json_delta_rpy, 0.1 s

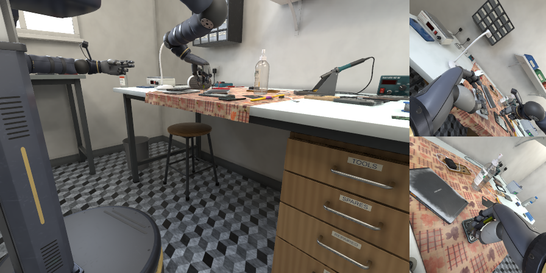R 556 -155 816, 8 -12 -99, 50 -86 14, 2, tips 15 39 124, 25 56 125, 6 55 124, -10 41 61, -21 40 55. L 470 230 905, 29 -96 0, -96 -29 0, 35, tips 15 -22 124, 24 -72 125, 6 -72 125, -10 -40 66, -22 -39 59. Base. Camera -283 -670 856, 82 49 -29, 52 -86 0

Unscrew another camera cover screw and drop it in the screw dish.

{"right": {"rotation": {"roll": 0.1, "pitch": 0.0, "yaw": 1.4}, "grip": 0.00}}
